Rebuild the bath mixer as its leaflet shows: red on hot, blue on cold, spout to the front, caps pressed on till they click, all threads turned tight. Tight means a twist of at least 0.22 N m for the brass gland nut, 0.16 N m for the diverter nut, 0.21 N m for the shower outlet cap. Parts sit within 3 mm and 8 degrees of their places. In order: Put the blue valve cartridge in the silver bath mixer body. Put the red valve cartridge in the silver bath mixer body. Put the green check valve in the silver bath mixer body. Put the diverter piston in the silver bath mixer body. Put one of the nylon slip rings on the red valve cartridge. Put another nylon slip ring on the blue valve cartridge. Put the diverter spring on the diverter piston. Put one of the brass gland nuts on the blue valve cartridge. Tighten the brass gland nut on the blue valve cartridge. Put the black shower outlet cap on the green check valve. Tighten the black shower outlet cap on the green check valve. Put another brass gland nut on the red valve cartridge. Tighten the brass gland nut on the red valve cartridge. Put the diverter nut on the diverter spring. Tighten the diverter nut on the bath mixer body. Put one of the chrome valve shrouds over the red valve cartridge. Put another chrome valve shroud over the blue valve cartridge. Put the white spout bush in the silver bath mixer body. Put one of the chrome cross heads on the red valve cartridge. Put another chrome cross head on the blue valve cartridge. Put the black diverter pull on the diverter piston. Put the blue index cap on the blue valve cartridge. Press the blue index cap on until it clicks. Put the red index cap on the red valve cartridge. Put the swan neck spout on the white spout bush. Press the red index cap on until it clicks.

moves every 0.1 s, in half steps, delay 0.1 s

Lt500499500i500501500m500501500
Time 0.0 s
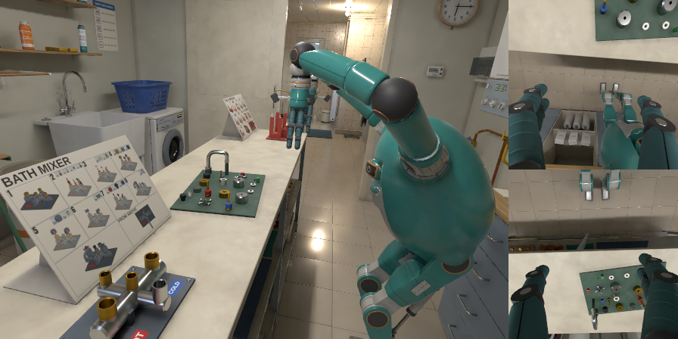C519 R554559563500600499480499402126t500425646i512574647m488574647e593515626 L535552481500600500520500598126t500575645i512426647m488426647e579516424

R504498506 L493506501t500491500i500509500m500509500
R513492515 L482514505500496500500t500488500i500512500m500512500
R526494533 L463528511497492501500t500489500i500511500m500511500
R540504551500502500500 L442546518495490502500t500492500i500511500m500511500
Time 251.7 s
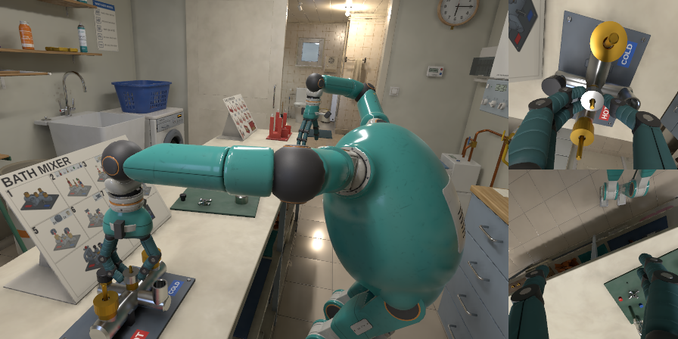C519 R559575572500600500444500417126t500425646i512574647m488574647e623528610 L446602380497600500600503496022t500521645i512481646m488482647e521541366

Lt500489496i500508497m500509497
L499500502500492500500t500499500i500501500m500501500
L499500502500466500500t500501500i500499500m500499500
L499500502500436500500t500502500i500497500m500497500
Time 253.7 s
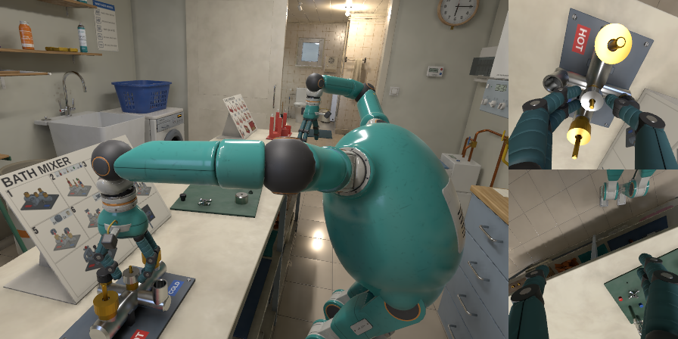C519 R559575572500600500444500417126t500425646i512574647m488574647e623528610 L445601380503600502401503485035t500526646i512475647m488475647e518538368

L503500499500384500500
L500500500500384500500e508498497
L500500500498384499500
L500500500500386500500
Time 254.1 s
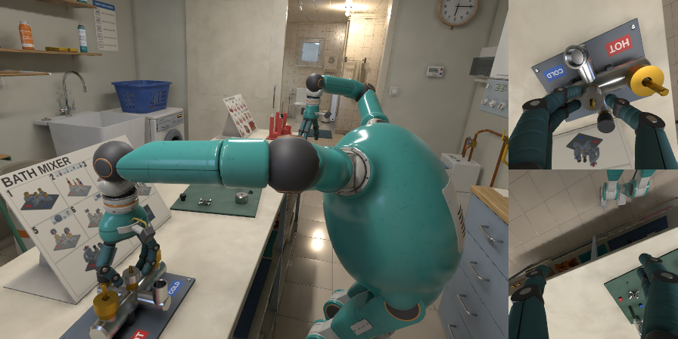C519 R559575572500600500444500417126t500425646i512574647m488574647e623528610 L446602380501600503447503415035t500526646i512475647m488475647e519538368

L503500499500384500500e508498497
L503500499501384498500
L502500501501384498500
L502500501500386500500
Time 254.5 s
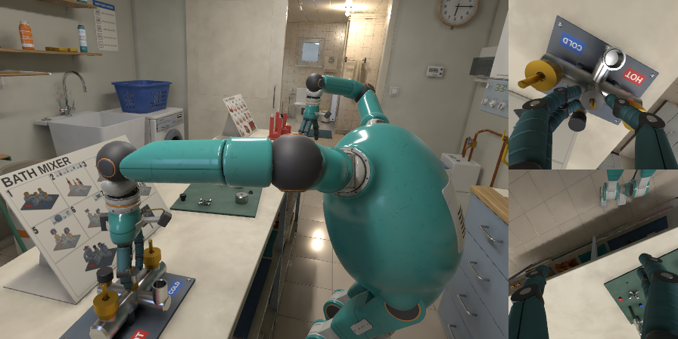C519 R559575572500600500444500417126t500425646i512574647m488574647e623528610 L446602379499600503530503405035t500526646i512475647m488475647e521537367

L499500502500392500500e503498499
L499500502500404500500
L499500502500440500500
hold
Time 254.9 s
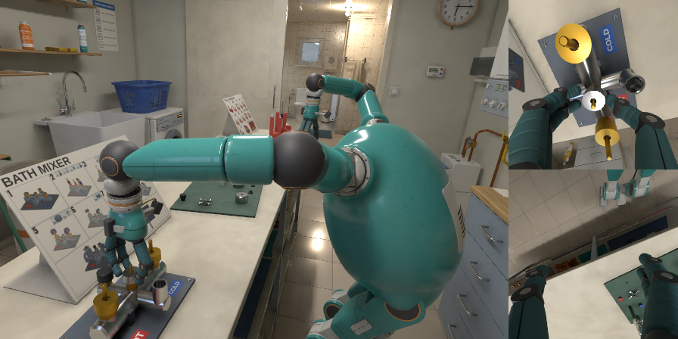C519 R559575572500600500444500417126t500425646i512574647m488574647e623528610 L446602380497600502586503450035t500526646i512475647m488475647e521536368

hold
hold
Lt500494500i500505500m500506500
hold
L500500500500502500500t500494500i500505500m500506500
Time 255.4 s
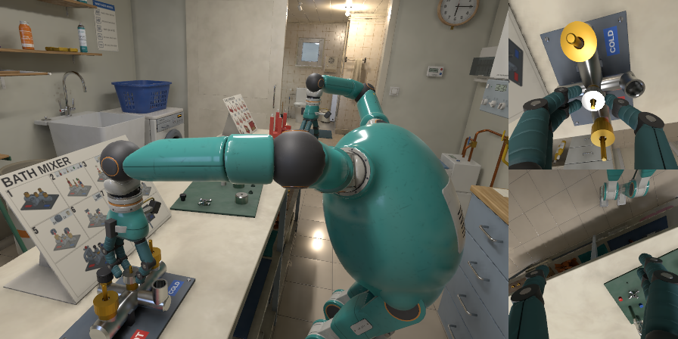C519 R559575572500600500444500417126t500425646i512574647m488574647e623528610 L446602380497600501588503453030t500524646i512477647m488477647e521535368

Lt500500499i500505500m500506499
L500500500500502500500i500505500m500506499
L500500500500508500500t500494498i500502499m500504499
L500500500500532500500t500484495i500507497m500509497
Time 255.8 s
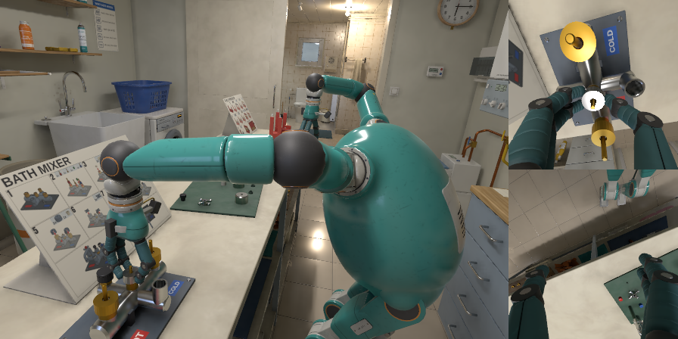C519 R559575572500600500444500417126t500425646i512574647m488574647e623528610 L446602380497600502587503451025t500524646i512481647m488482647e522535368

L501500498500562500500t500476491i500513494m500514494
L500500500500590500500t500475490i500516494m500517493e496508498
L498500499500606500500t500477490
L497500501500614500500m500518493
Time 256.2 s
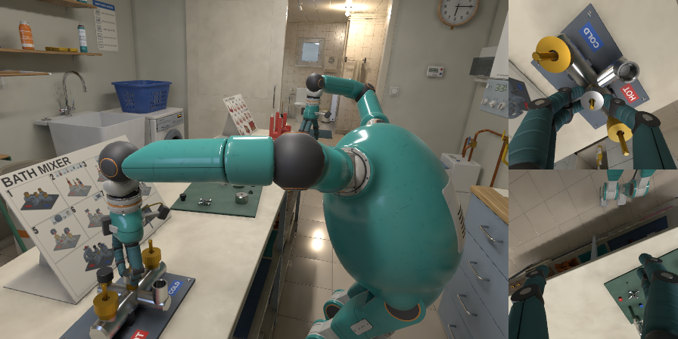C519 R559575572500600500444500417126t500425646i512574647m488574647e623528610 L446602379498600503552503414022t500520645i512481646m488482647e521536367

L497500501500616500500i500517494
L499500502500616500500e494508499
L499500502502616501500
L499500502502616501500
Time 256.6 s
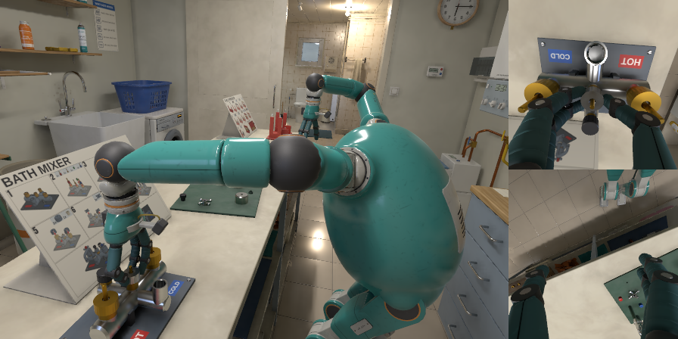C519 R559575572500600500444500417126t500425646i512574647m488574647e623528610 L446602379500600503469503405022t500520645i512481646m488482647e520537368

L499500502500616500500
L499500502500616500500e493508501
L499500502500618500500
L499500502500616500500
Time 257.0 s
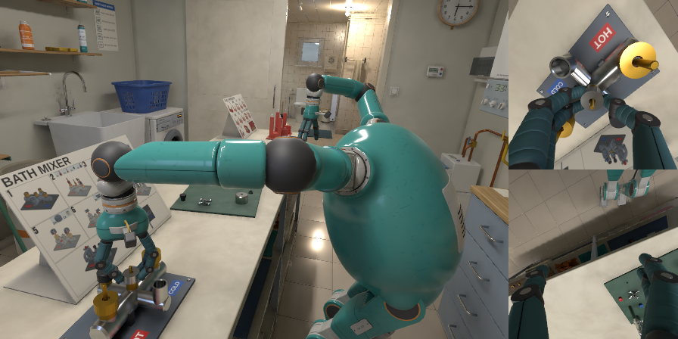C519 R559575572500600500444500417126t500425646i512574647m488574647e623528610 L445602380503600502408503461022t500520645i512481646m488482647e518538368

L500500500502616501500
L500500500502616501500
L500500500501616503500e502508496
L500500500499616502500
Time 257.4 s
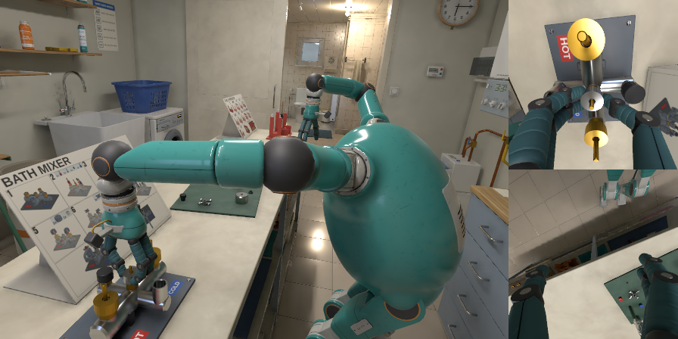C519 R559575572500600500444500417126t500425646i512574647m488574647e623528610 L445602380503600500411503545022t500520645i512481646m488482647e518538368

L500500500500616500500
L500500500500616500500
L500500500502616501500
L500500500502616501500e507506495
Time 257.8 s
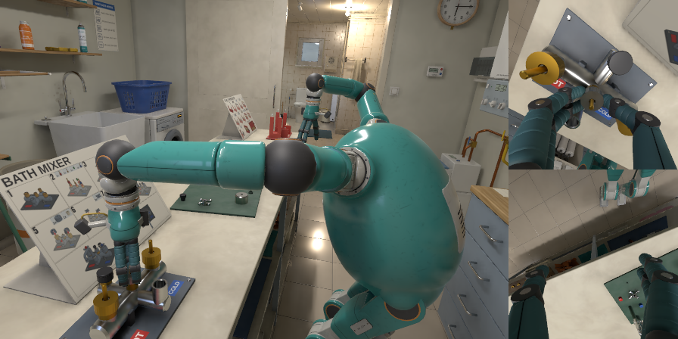C519 R559575572500600500444500417126t500425646i512574647m488574647e623528610 L446602380502600498476502597022t500520645i512481646m488482647e518539368

L500500500500616500500
L500500500500616500500
L500500500502616501500e507506495
L498500499502616501500
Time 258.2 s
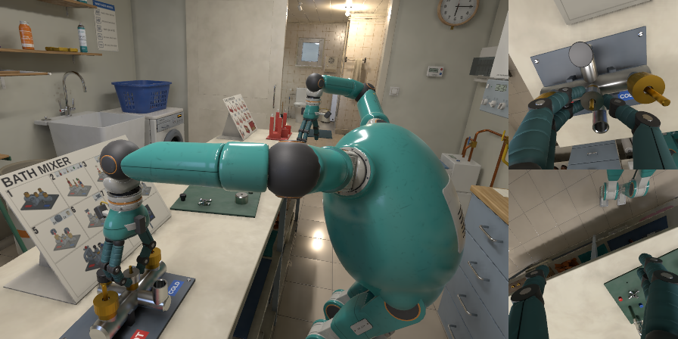C519 R559575572500600500444500417126t500425646i512574647m488574647e623528610 L446602380500600498558502582022t500520645i512481646m488482647e520539367

L498500499502614501500
L500500500500608500500
L498500499500596500500e504506497
L498500499500560500500
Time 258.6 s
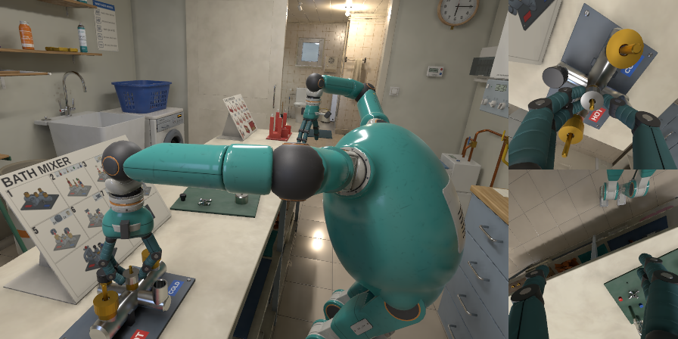C519 R559575572500600500444500417126t500425646i512574647m488574647e623528610 L446602380498600499599503514022t500520645i512481646m488482647e521540366

hold
hold
hold
Lt500489496i500508497m500509497
L499500502500492500500t500501500i500501500m500501500
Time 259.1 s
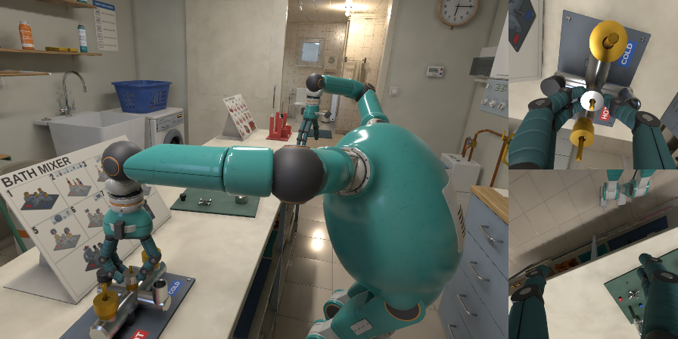C519 R559575572500600500444500417126t500425646i512574647m488574647e623528610 L446602380497600500600503496022t500520645i512481646m488482647e521541366

L499500502500466500500t500501500i500499500m500499500
L499500502500434500500t500502500i500497500m500497500
L499500502500408500500t500503500i500496500m500496500
L499500502500392500500i500496500m500496500e495502502
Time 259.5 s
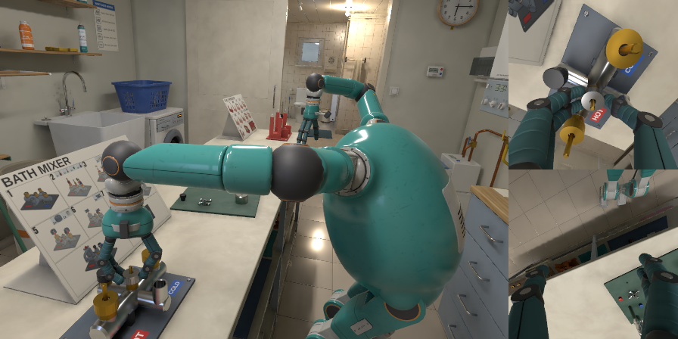C519 R559575572500600500444500417126t500425646i512574647m488574647e623528610 L446602380498600499595503530028t500524646i512479646m488479647e521540366

L498500499500386500500
L498500499500384500500i500498500m500497500
L500500500500384500500t500501500
L499500502500384500500i500499500
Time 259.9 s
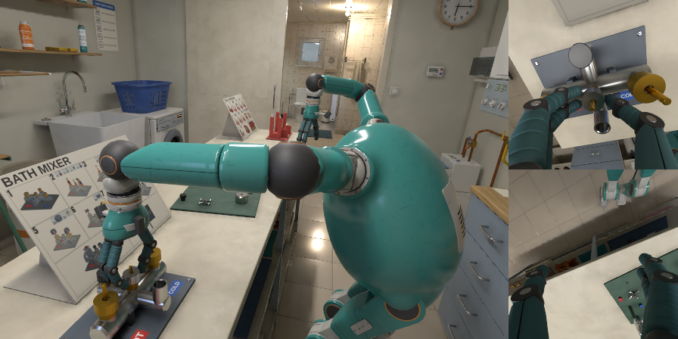C519 R559575572500600500444500417126t500425646i512574647m488574647e623528610 L446602380500600498541502591033t500526646i512476646m488475647e520540367

L498500499500384500500e492502503
L498500499500384500500
L498500499500384500500
L501500498499384497500
